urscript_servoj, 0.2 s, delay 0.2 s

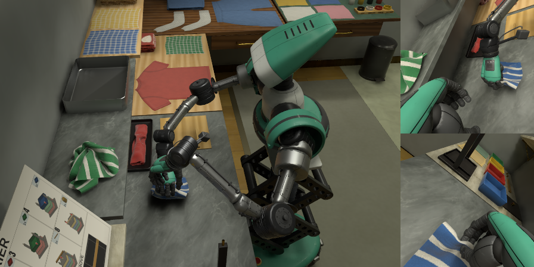R joints 75 9 -77 76 83 -60 -29, 487 150 91, 0 0 -100, 1 100 0, 3, tips 15 42 122, 21 59 125, 4 59 125, -12 56 122, -27 57 109. L joints 61 64 -23 107 90 -96 -12, 476 295 309, -8 9 -99, -69 71 12, 45, tips 15 -17 124, 21 -77 125, 4 -77 125, -13 -77 122, -28 -79 110. Torso joints 248. Base. Camera 440 1083 1210, -6 -75 -66, -100 8 0
servoj([1.3096, 0.1559, -1.3448, 1.3311, 1.4526, -1.0499, -0.5130]) # right
rq_move(248) # right
set_thumb([0.015, 0.042, 0.122]) # right
set_index([0.021, 0.059, 0.125]) # right
set_middle([0.004, 0.059, 0.125]) # right
set_ring([-0.012, 0.056, 0.122]) # right
set_little([-0.027, 0.057, 0.109]) # right
servoj([1.0584, 1.1195, -0.3942, 1.8714, 1.5769, -1.6774, -0.2054]) # left
rq_move(136) # left
set_thumb([0.015, -0.017, 0.124]) # left
set_index([0.021, -0.077, 0.125]) # left
set_middle([0.004, -0.077, 0.125]) # left
set_ring([-0.013, -0.077, 0.122]) # left
set_little([-0.028, -0.079, 0.110]) # left
set_torso([0.248])
set_base([0.000, 0.000, 0.0000])

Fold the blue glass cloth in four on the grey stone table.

servoj([1.3650, 0.2445, -1.3251, 1.4373, 1.5042, -1.0981, -0.4801]) # right
rq_move(255) # right
set_thumb([0.017, 0.052, 0.119]) # right
set_index([0.021, 0.052, 0.123]) # right
set_middle([0.005, 0.057, 0.124]) # right
set_ring([-0.012, 0.055, 0.122]) # right
servoj([1.0603, 1.1193, -0.3939, 1.8720, 1.5771, -1.6791, -0.2045]) # left
rq_move(135) # left
set_thumb([0.015, -0.016, 0.124]) # left
set_middle([0.004, -0.076, 0.125]) # left
set_little([-0.028, -0.080, 0.110]) # left
